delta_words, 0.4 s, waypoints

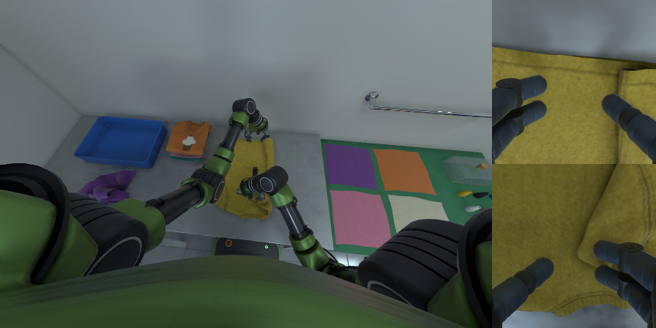R 25 727 227, 4 100 4, 99 -3 -12, 32, tips 0 -25 145, 12 24 146, -12 24 146. L 52 731 536, -5 100 7, 100 5 -4, 45, tips 0 32 145, 12 -30 146, -12 -30 147. Base. Head 5 62. Camera 784, 0 88 47, 100 0 0

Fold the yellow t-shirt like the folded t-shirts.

R right 6 up 4 away 3 tipaway 1 cw 1 tipleft 1 close 11t500505499i500496499m500496500 L left 16 up 8 near 5 tipaway 0 close 14t500492499i500507500m500506500 B500500500
